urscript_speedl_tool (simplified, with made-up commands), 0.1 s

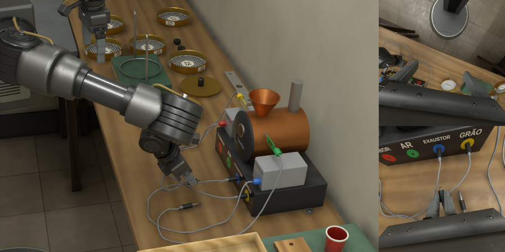R 59 1100 1421, 51 84 21, 37 0 -93, 12. L -225 779 1576, 0 100 0, -43 0 90, 110. Camera 1159, 3 54 84, 100 -5 0

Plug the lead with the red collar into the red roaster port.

right: speedl(in_tool([0.152, -0.157, 0.059, -0.09, 0.04, 0.22]), a=5)
right: rq_move(254)
left: speedl(in_tool([0.000, 0.000, 0.000, 0.00, 0.00, 0.00]), a=5)
left: rq_move(0)
